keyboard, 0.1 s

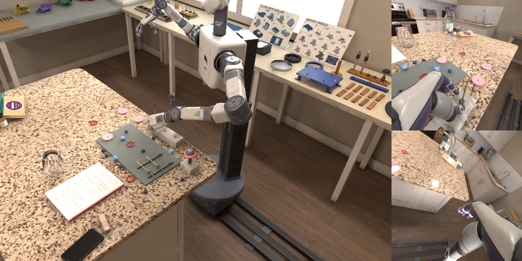R -299 811 2044, 0 100 0, -95 0 -32, 96, tips 15 -12 123, 21 106 124, 4 106 125, -13 107 122, -28 104 102. L -188 1009 1343, -16 76 63, 97 -1 25, 13, tips 15 -27 124, 15 -66 126, 7 -43 74, -10 -40 66, -21 -39 59. Base. Camera 1072, 2 62 79, 100 -3 0

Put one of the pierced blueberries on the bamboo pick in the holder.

L> a13 r3 s6 k2 z4
